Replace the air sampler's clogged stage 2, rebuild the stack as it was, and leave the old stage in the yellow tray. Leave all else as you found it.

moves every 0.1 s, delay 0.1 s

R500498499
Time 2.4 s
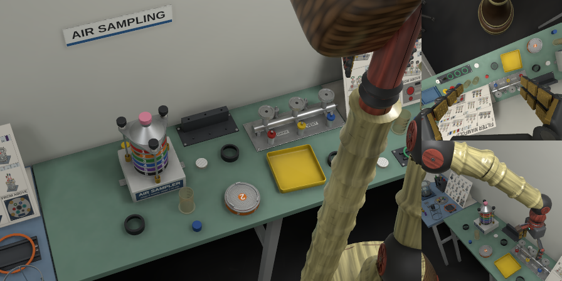C552 R608769520500600499400500498132e597641432

B502501500
B507502500
R500499499 B514505500
B520507500
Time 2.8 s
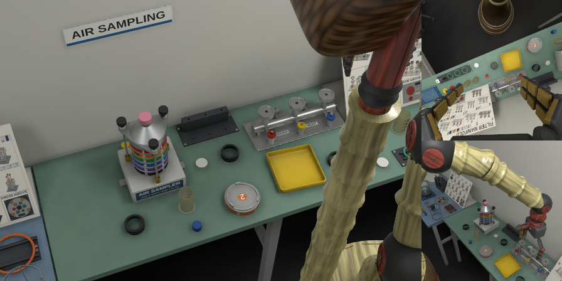C552 R607768521500600500400500499132e596641433

B525509500
B529511500
B532512499
B532511499
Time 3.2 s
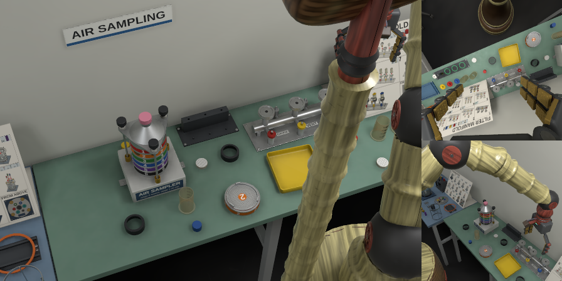C552 R603769533500600499400500499132e593642443

B530510500
B526509500
B521508500
B515506500
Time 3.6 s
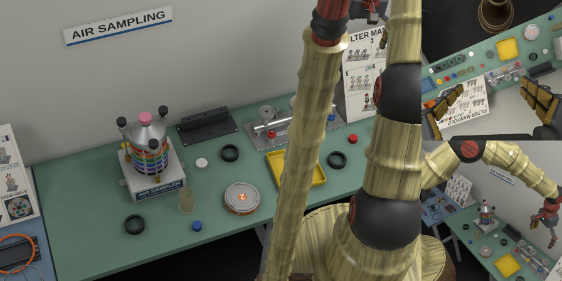C552 R599769545500600499400500499132e588641455

B508503500
hold
hold
hold
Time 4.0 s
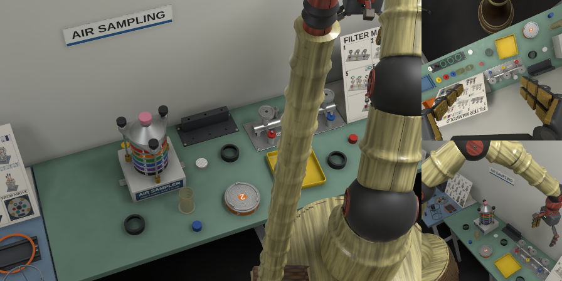C552 R598768547500600499400500499132e587641459

hold
hold
hold
hold
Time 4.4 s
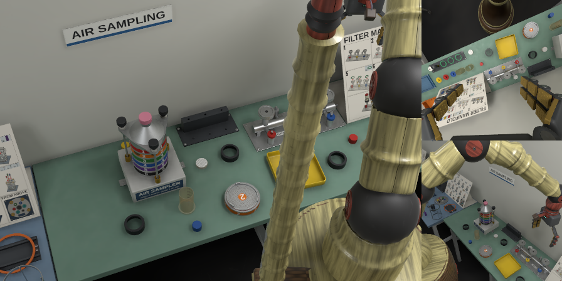C552 R598769547500600499400500499132e587641459

hold
R499498497500500500490
R491499495500499500500
R480501492
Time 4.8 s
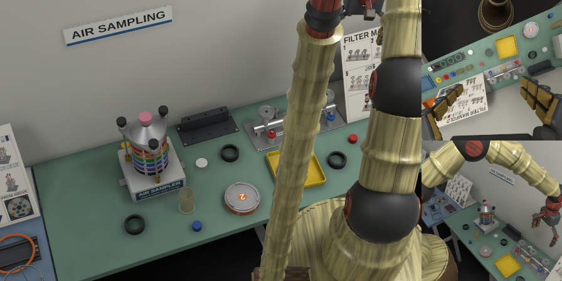C552 R597769547500600499400500499132e587641459

R465502487500498500500
R454502483500497500500
R448503481500496500500
R447503480500496501500
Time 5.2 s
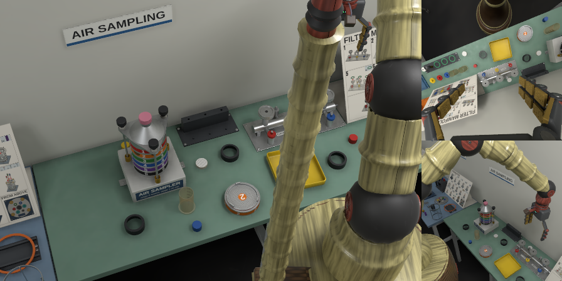C552 R582770542501600499400501495123e581639456

R448503481500496501500
R449503481500496501500
R449504481500496501500
R449504481500496501500
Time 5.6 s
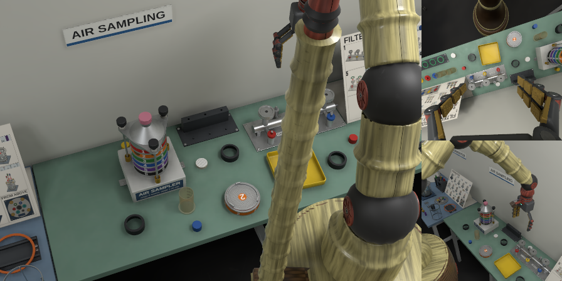C552 R560772534501600500401501489122e570636453

R448503480500496501500
R448503480500496501500
R449503480500496501500
R450504480500496501500
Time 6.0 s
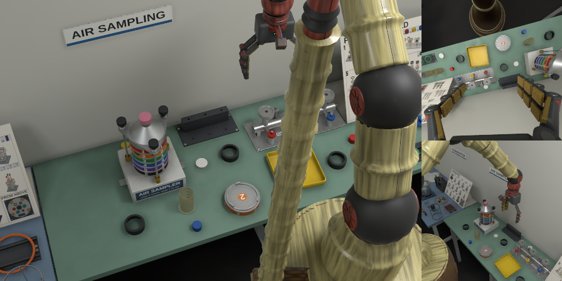C552 R537774527501600500401501484122e560636449

R449503481500496501500
R449503481499496501500
R449503481499496501500
R449504481500496501500
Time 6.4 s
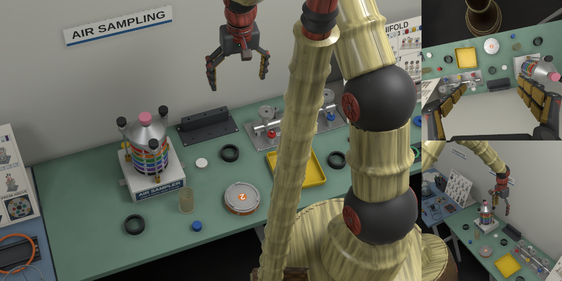C552 R513777518501600500403501478122e547637446

R448503482500496502500
R448502481500496502500
R449503481500496501500
R449503481500496501500
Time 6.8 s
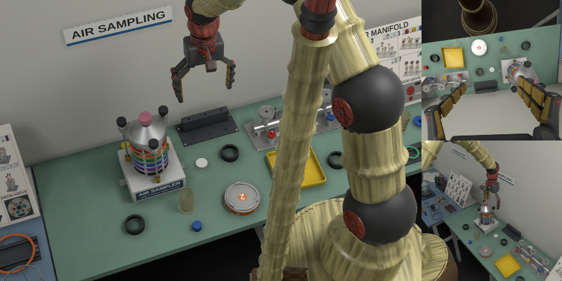C552 R493779511501600500404501473122e539639445

R449504481500496501500
R451505482500496501500
R457507484500496501500
R465508486
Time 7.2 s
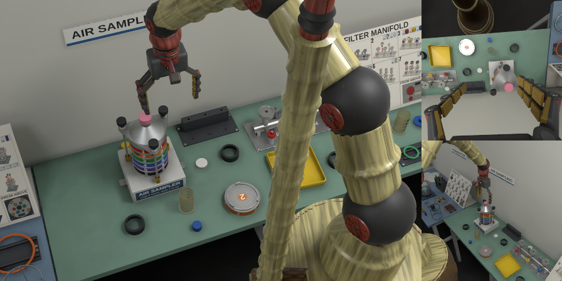C552 R470782503501600500406501466122e525645442

R478509490
R489508495
R497504497
hold
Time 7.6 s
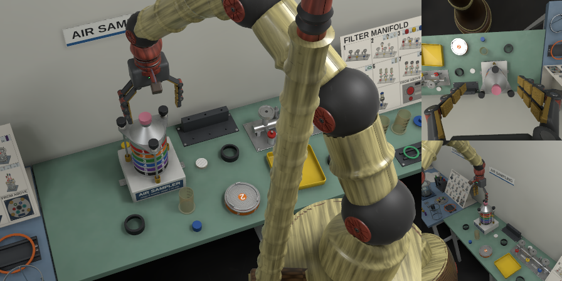C552 R463786501501600500406501466122e521648442

R502498499
hold
hold
hold
R501497499
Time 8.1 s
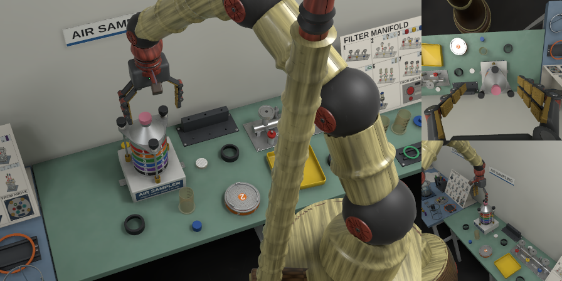C552 R463786501500600500406500466122e520648442

R502496498
hold
hold
hold
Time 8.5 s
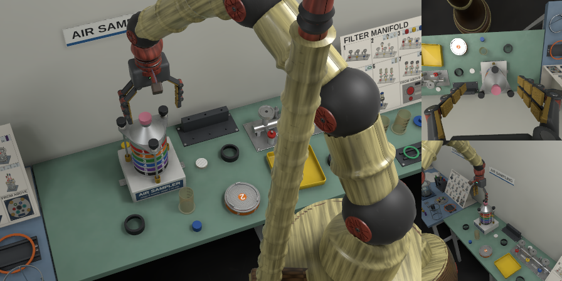C552 R463785500500600500406500466122e521648442

hold
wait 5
R502498498
hold
hold
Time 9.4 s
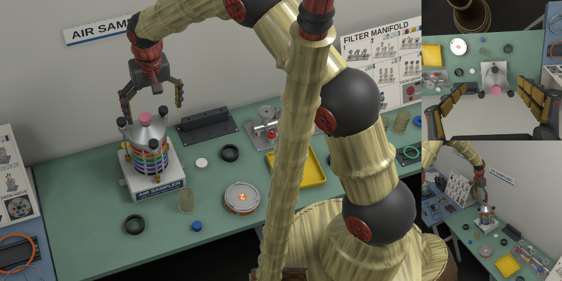C552 R463785500500600500406500466122e521648442

hold
R502497505500502500460
R503496512500506500460
R504495517500508501460
R504495518500509501500
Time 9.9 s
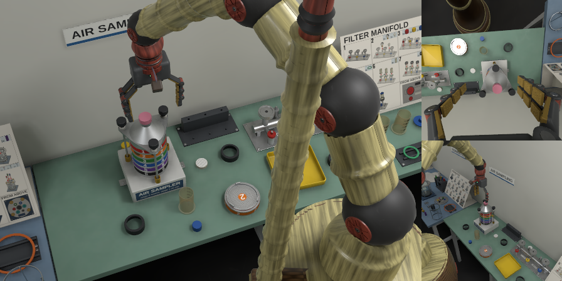C552 R464785503500600500405500470122e521649443

R504496519500510500460
R504498519501510500460
R504499519501510500460
R504501518500510500460
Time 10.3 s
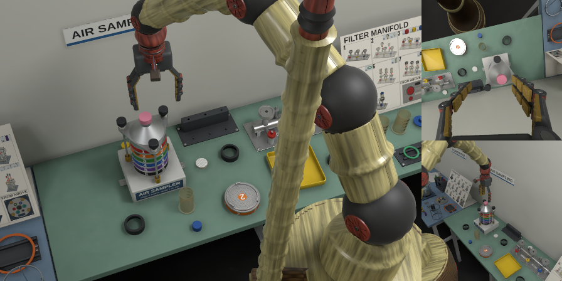C552 R465784511500600500401500483096e522651447

R504504518500509500460
R504507517500508500465
R504510515501508500500
R503511514501507500500
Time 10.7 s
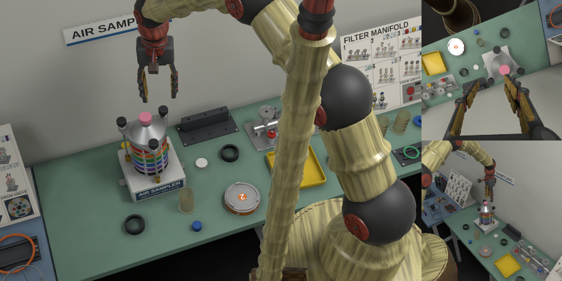C552 R466787520500600499400500498055e521657454

R503514510501506500500
R502516508500505501500
R502518505500503501500
R502518504501502500500
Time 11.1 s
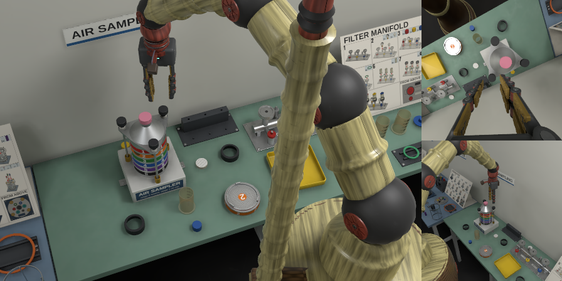C552 R466793524500600500400500506042e520661457

R502518502501502500500
R502519500
R502521499
R501523499
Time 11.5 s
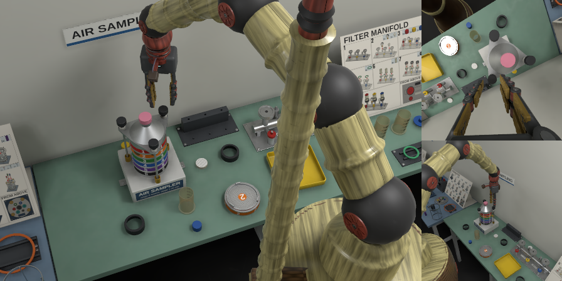C552 R467802526500600500400500508042e519667460

R501520499
R501513499
R501506499
hold
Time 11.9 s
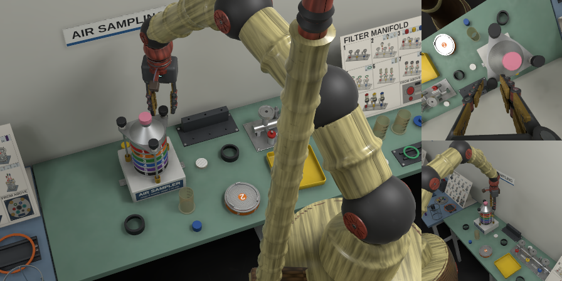C552 R467811526500600500400500508042e517672462

hold
R502497498
R502498498500500500476
R501498499
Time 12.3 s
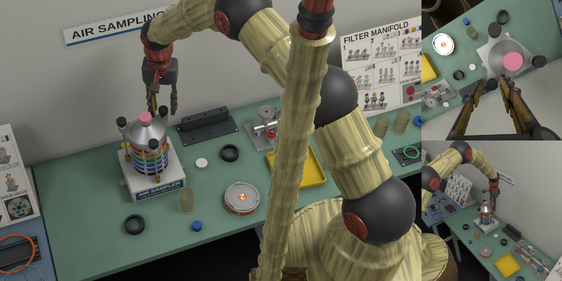C552 R467811526500600500400500508042e517673462

hold
hold
hold
hold
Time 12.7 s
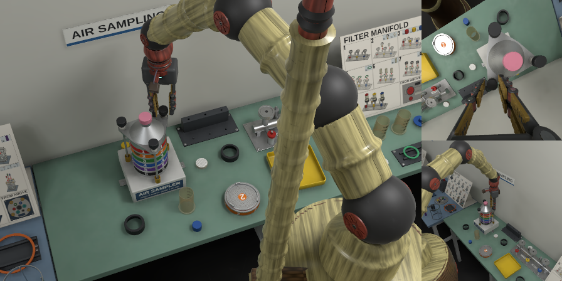C552 R467811526500600500400500508031e517673462

hold
hold
R502498498500496500500
R502498498500478500500
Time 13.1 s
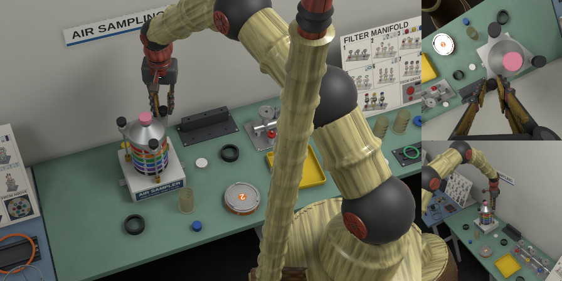C552 R467811526500600500400500508026e517673462

R502498498500457500500
R502498498500445500500
R502498498501442500490
R502497498501442500500
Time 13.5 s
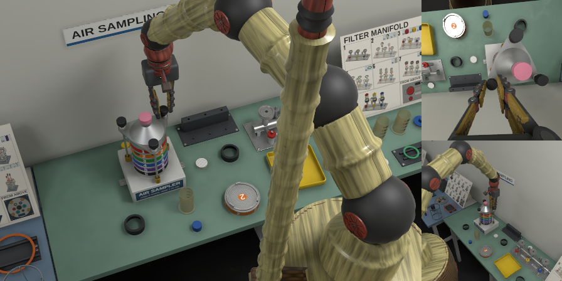C552 R467811526500600500408500460026e517673462

R502497498500442499500
R501497498500443499500
R501497497501443499500
R501497497501443500500
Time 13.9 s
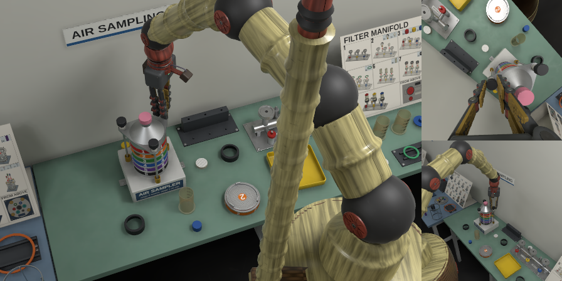C552 R467811527500600500467500406026e518673462

R501497497501442500500
R501497497501442499500
R501497497501443499500
R502497496501443500500
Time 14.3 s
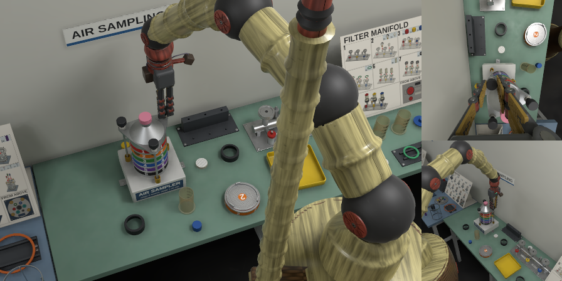C552 R467811527500600500546500411026e517673462

R502497496500443500500
R502497496500443500500
R502497496500442500500
R502497496500442500500
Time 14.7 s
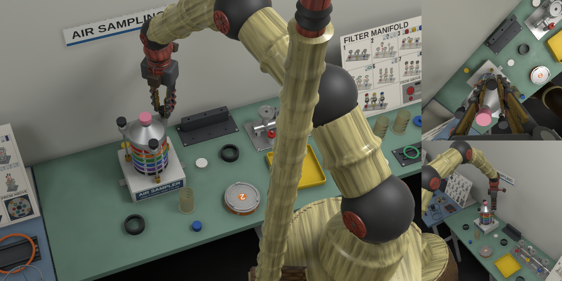C552 R467811527500600500596500472026e517673462

R502497496500446500510
R503497496500466500508
R503497496499486500500
hold
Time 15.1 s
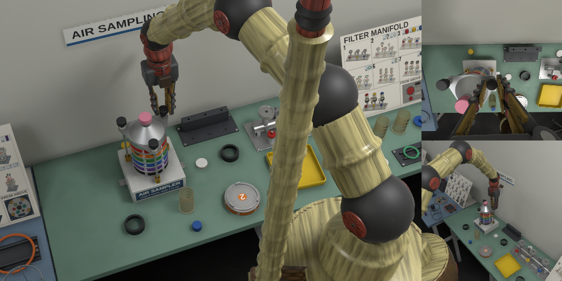C552 R466811527500600501592500540026e518672461

hold
hold
hold
hold
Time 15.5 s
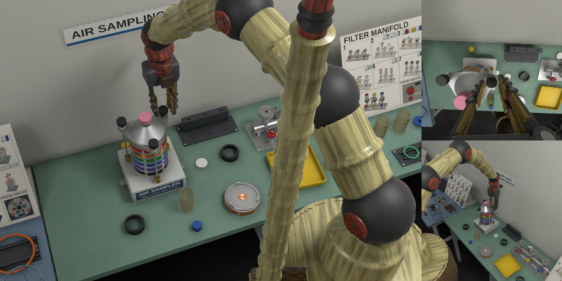C552 R467810526500600500591500542034e518672462

hold
hold
hold
R501497499
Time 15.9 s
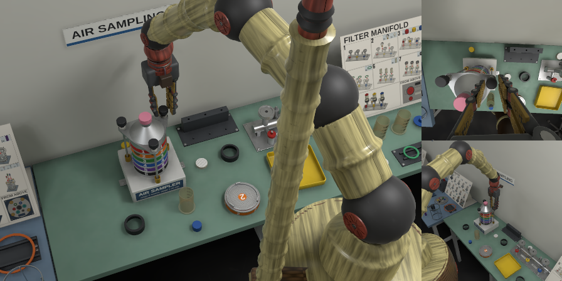C552 R467811526500600500591500542034e517673462

R501498499
hold
hold
hold
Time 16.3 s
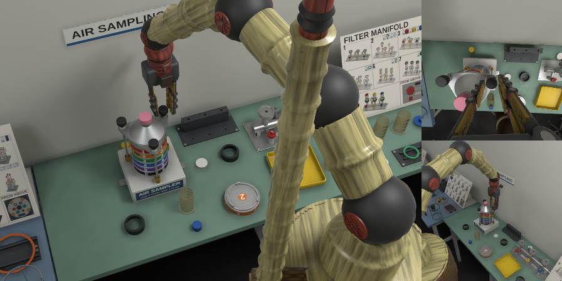C552 R467811526500600500591500542034e517673462

R501498499501522500500
R501498499500543500500
R501498498500553500500
R501498499500554500500
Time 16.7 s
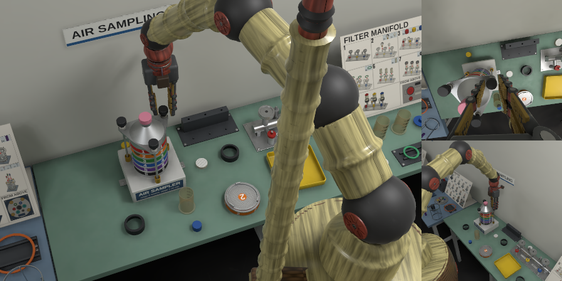C552 R467811526500600500599500514034e517673462

R501498499500554500500
R501498499500554500500
R501498499500554500500
R501498498500554501500
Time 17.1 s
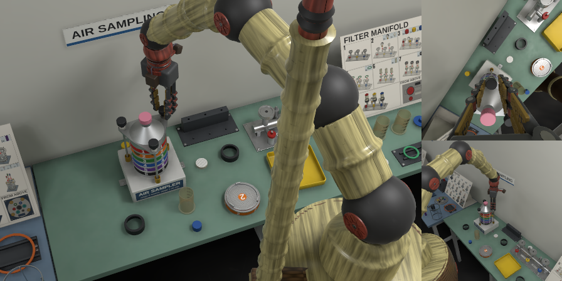C552 R467811526500600500581500441034e517673462

R501498498500554501500
R502498499500554500500
R501498499500554500500
R501498499500554500500
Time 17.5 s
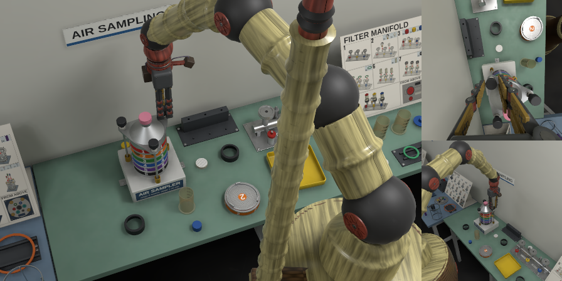C552 R467811526500600500516500401034e517673462

R501498499500554500500
R501498499500554501500
R501498499500554501500
R502497499500554500500
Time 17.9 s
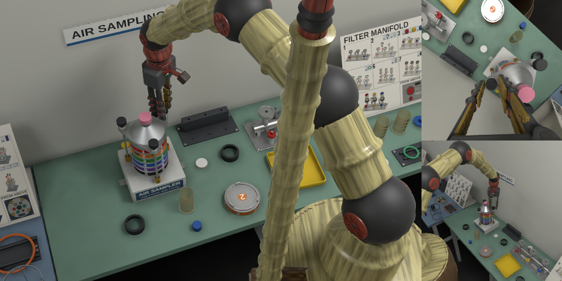C552 R466811526500600500434500425034e517673462

R502498499499554500500
R501498499500554501500
R501498499500554501500
R501497499500554500500
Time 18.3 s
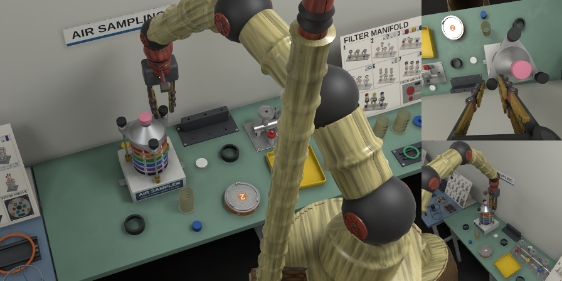C552 R467811526500600500401500483034e517674462

R501498499500554500500
R501498499500554500500
R501498498500554501500
R501498499500554501500
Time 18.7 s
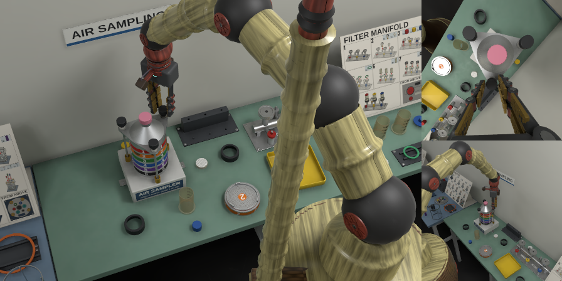C552 R466811527500600500418500557034e517674462

R501498499500554500500
R501498499500554500500
R501498499500554500500
R501498499500554501500
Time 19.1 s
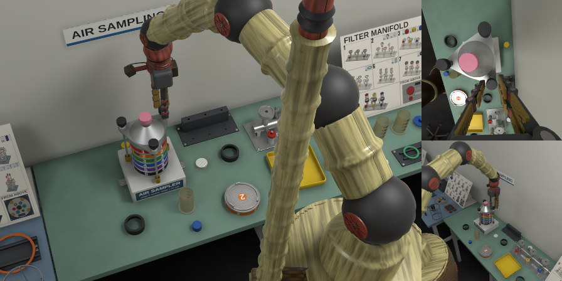C552 R466811527500600500482500598034e517674462

R501498498500554501500
R501498498500551500500
R501498499500533500500
hold
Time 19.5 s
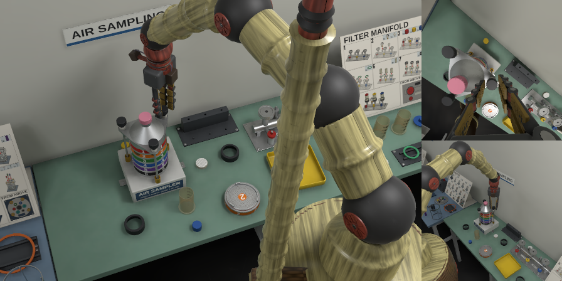C552 R466811527500600500555500583034e517674462

hold
R502498498500500500484
hold
R501498499
